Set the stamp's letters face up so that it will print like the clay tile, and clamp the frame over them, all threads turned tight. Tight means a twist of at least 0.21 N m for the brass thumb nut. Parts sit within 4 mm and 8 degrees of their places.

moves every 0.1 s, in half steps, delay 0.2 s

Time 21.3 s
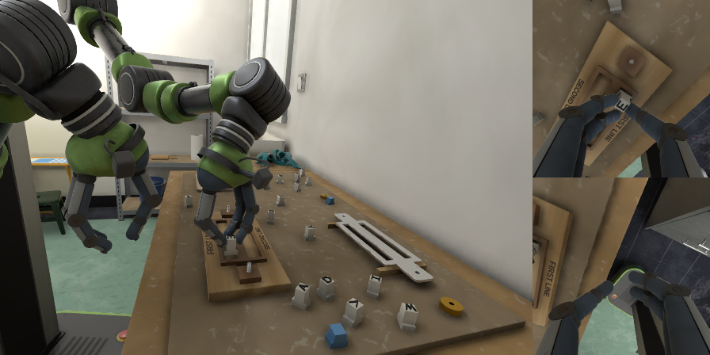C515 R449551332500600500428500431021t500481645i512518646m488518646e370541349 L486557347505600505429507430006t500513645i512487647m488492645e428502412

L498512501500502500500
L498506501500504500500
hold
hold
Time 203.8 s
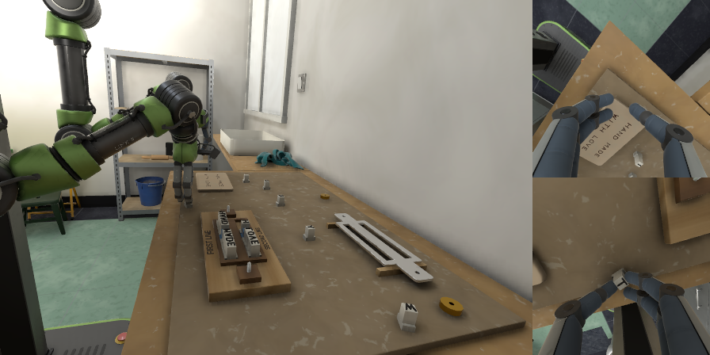C515 R451564409501600495508495400007t500487645i512513647m488509646e390541344 L438550490501600499565500576021t500520646i512481647m488482647e359541450

R500476498500496500500
R507450498502484499500
R517426498505462497500
R540412512513444489500
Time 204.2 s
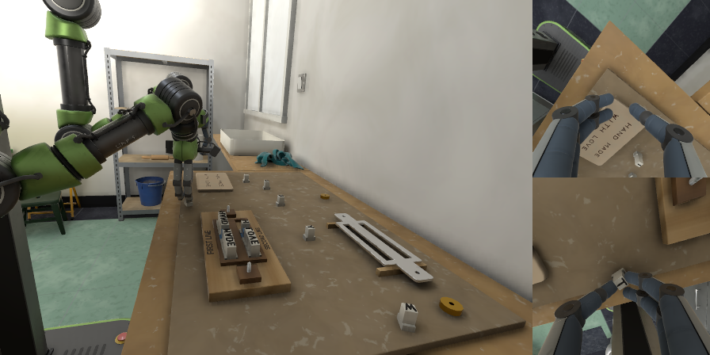C515 R451561409501600495511495401007t500487645i512513647m488509646e392541345 L438550490501600499565500576021t500520646i512481647m488482647e359541450

R568416540526432478500
R591426564537426466500
R606442578542422455500
R616452581539420442500
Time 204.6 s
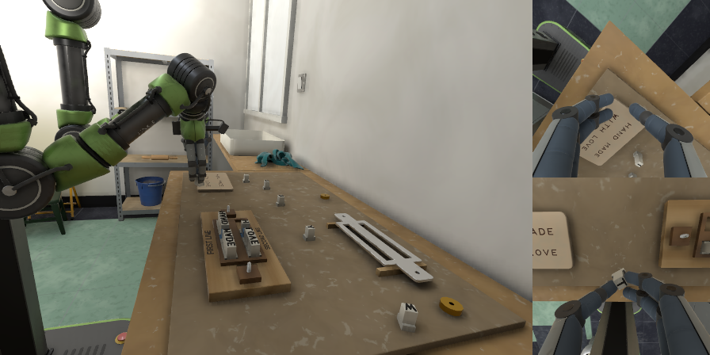C515 R461547414511599510545504411007t500487645i512513647m488509646e403540353 L438550490501600499565500576021t500520646i512481647m488482647e359541450

R624460574531420427500
R629466559516422413500
R632474539498426401500
R626480515481430394500
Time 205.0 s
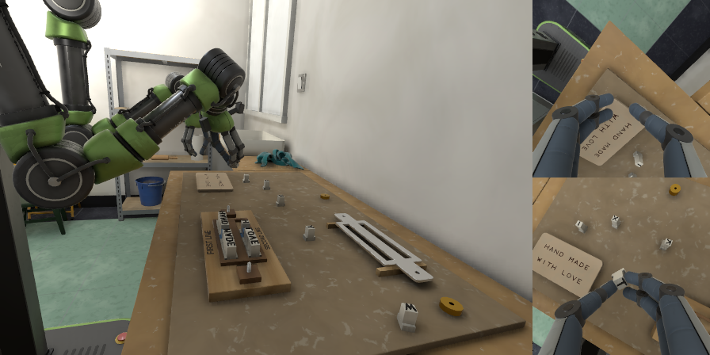C515 R482540427535586538580494440007t500487645i512513647m488509646e414537359 L438550490501600499565500576021t500520646i512481647m488482647e358541450

R617484492463434394500
R604486471447436398500
R592488455433436405500
R576492443421434414500
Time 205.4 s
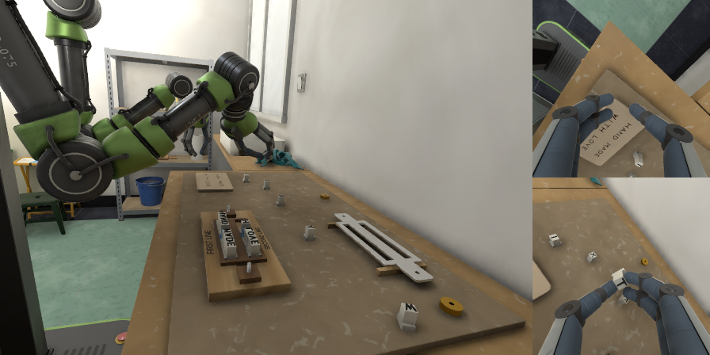C515 R503537429563563546576439478007t500487645i512513647m488509646e418536361 L438550490501600499565500576021t500520646i512481647m488482647e358541450

R562496433409434426500
R546500423400434440500
R532504413392436454500
R514508404387436472500
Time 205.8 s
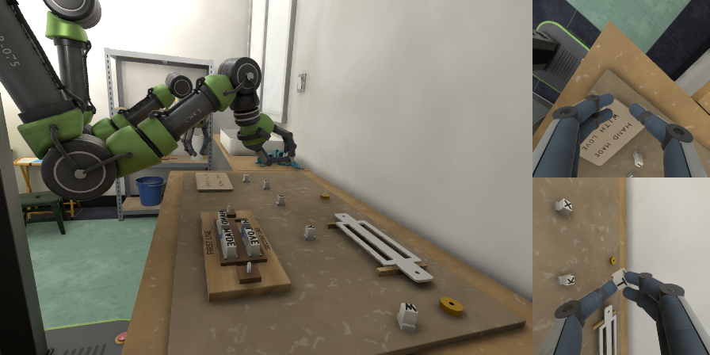C515 R515536419571553546539416538007t500487645i512513647m488509646e419536362 L438550490501600499565500576021t500520646i512481647m488482647e358541450

R499512399384436485500
R479514394384434502500
R458518395388432517500
R434522401399426534500
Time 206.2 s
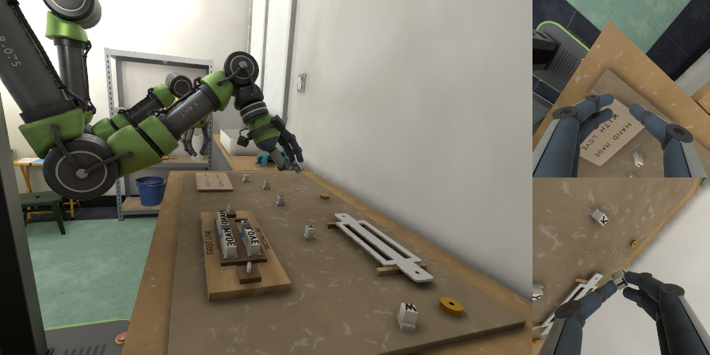C515 R517538403563570533504455589007t500487645i512513647m488509646e419536362 L438550490501600499565500576021t500520646i512481647m488482647e358541450

R411528410412418548500
R397530418430408559500
R388534429449400565500
R400530438464394563500
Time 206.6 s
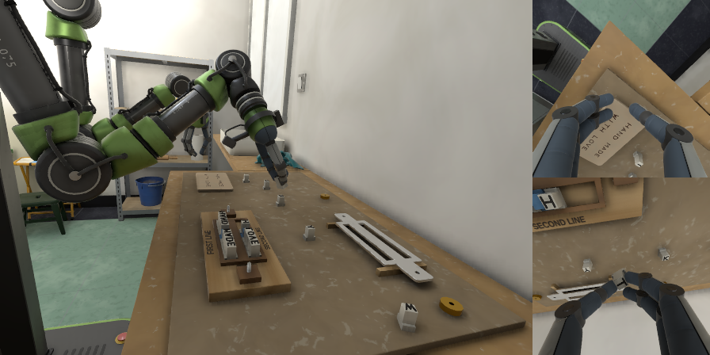C515 R503543388533594512464501593007t500487645i512513647m488509646e416537360 L438550490501600499565500576021t500520646i512481647m488482647e358541450

R427524445477386552500
R460518453485388535500
R491512463493398519500
R506514475496424507500
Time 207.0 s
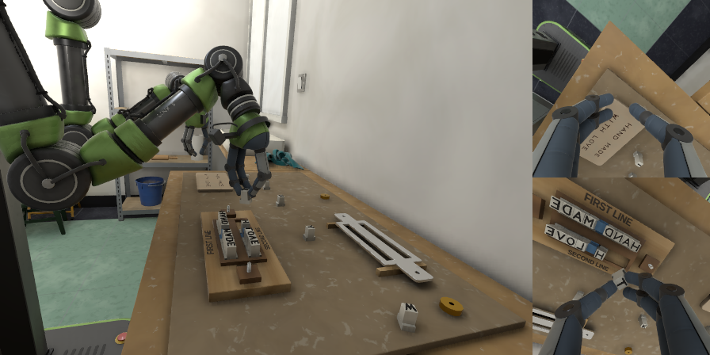C515 R489548378497600504416495554007t500487645i512513647m488509646e411538355 L438550490501600499565500576021t500520646i512481647m488482647e358541450

R510524486500456502500
R504532493500480500500
R499534498
R498530500
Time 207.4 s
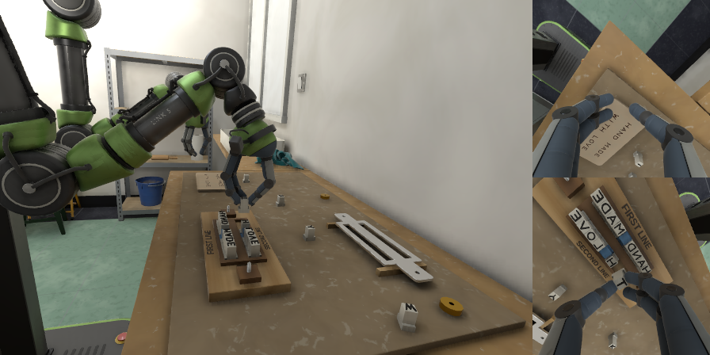C515 R491551375492600501403492523007t500487645i512513647m488509646e409539352 L438550490501600499565500576021t500520646i512481647m488482647e358541450

R498522500
R498516500
R498510500
R498506500
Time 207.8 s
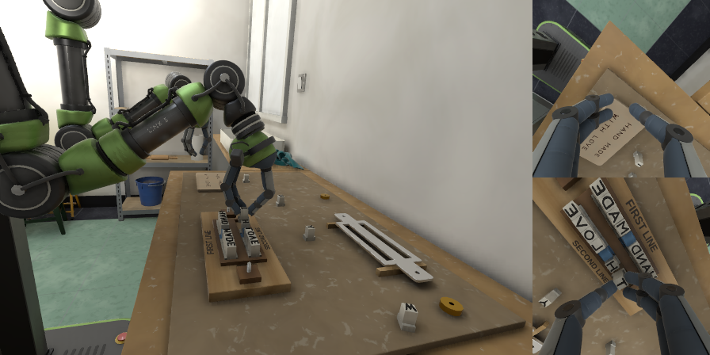C515 R490556375492600501403492523007t500487645i512513647m488509646e407540351 L438550490501600499565500576021t500520646i512481647m488482647e358541450

hold
R498502500
hold
hold
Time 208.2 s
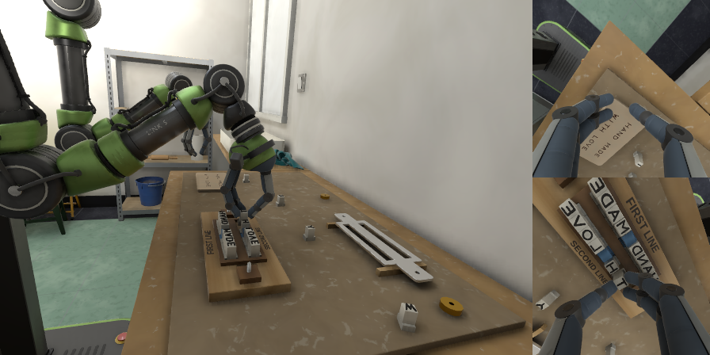C515 R490557375493600501403493523007t500487645i512513647m488509646e406540351 L438550490501600499565500576021t500520646i512481647m488482647e358541450

hold
R499498496500494500500
R500500492500490498500
R500500490500488498500
R500502490502490499500
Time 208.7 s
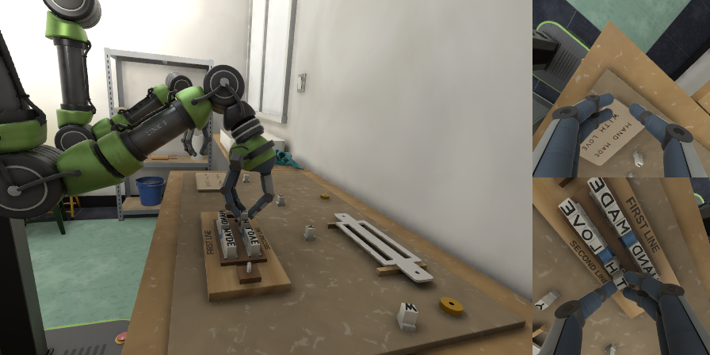C515 R490557375492600501403493521007t500487645i512513647m488509646e406540351 L438550490501600499565500576021t500520646i512481647m488482647e358541450

R500502494
R497504495
R497506497500498500500
R498510500
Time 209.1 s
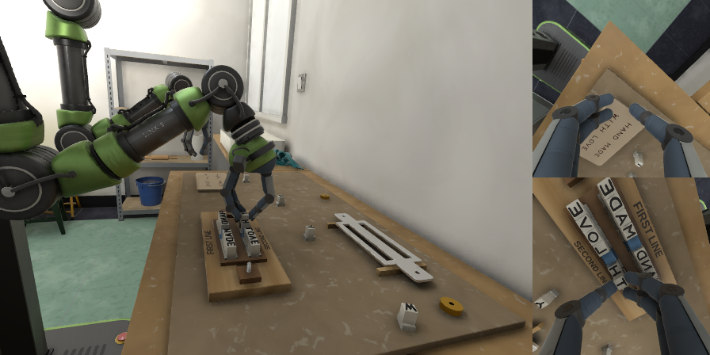C515 R491557373493600501402493516007t500487645i512513647m488509646e405540350 L438550490501600499565500576021t500520646i512481647m488482647e358541450

R498510500500496500500
R498508500
R498504500500496498500
hold
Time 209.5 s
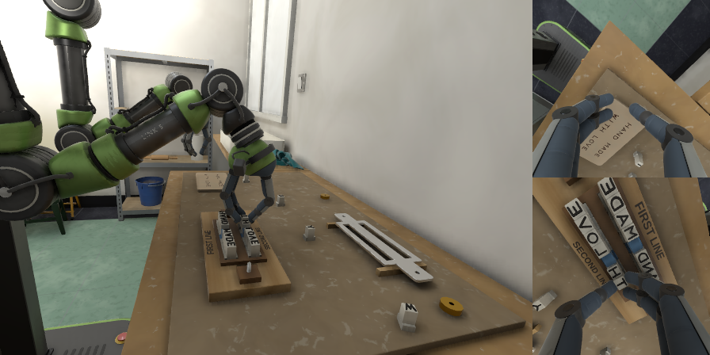C515 R491559373493600501401493515007t500487645i512513647m488509646e404540350 L438550490501600499565500576021t500520646i512481647m488482647e358541450

hold
hold
R498500500t500505499i500494498m500499500
Rt500505498m500498499
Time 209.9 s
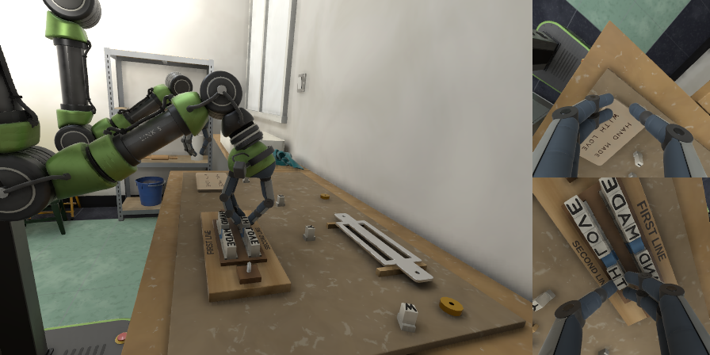C515 R491560373494600501401494513007t500487645i512513647m488509646e403540349 L438550490501600499565500576021t500520646i512481647m488482647e358541450

R498502500t500501499i500498499m500499499
Rt500499500i500501500m500502500
Rt500497500i500502500m500504501
Rt500496500i500503500m500505501
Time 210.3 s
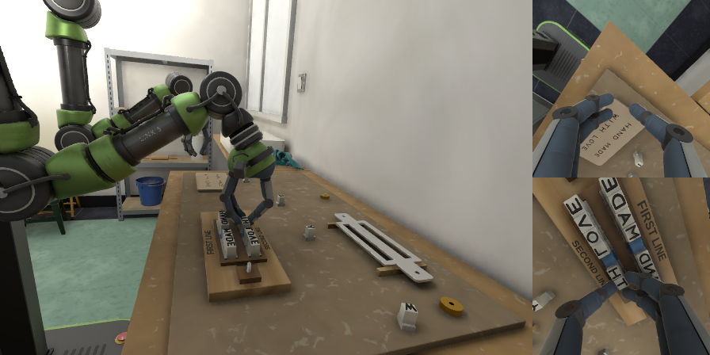C515 R491560373494600501401494513006t500487645i512513647m488507645e403540349 L438550490501600499565500576021t500520646i512481647m488482647e358541450

Ri500503500
Ri500502500m500504500
Rm500504501
hold
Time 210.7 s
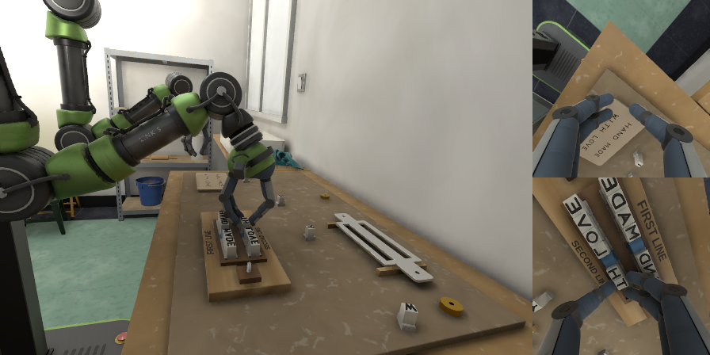C515 R491560373494600501401494513014t500483645i512516647m488512646e403540349 L438550490501600499565500576021t500520646i512481647m488482647e358541450

Rm500503501
hold
hold
R500482500
R498466508t500498501i500502500m500502500
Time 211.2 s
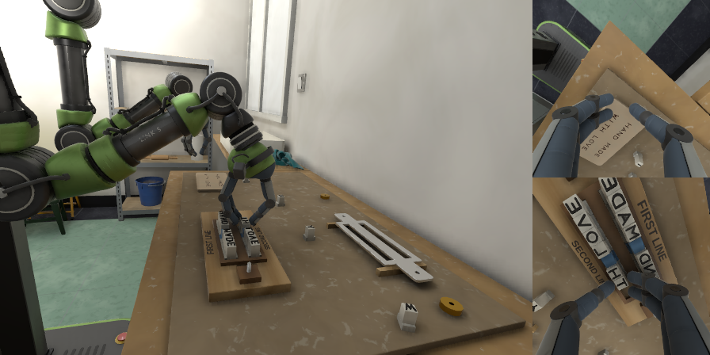C515 R491560373494600501401494513017t500482645i512517647m488516647e403540349 L438550490501600499565500576021t500520646i512481647m488482647e358541450

R496454540
R495454579500502500500t500498500
R493466620t500499500
R492482646500504500500
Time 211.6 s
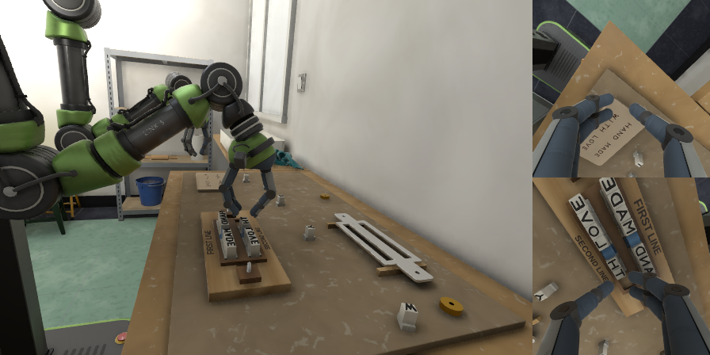C515 R490554379494600501401494514020t500481646i512518647m488518647e407539352 L438550490501600499565500576021t500520646i512481647m488482647e358541450

R491494661
R490498664500504500500
R489498666
R489498666500504498500
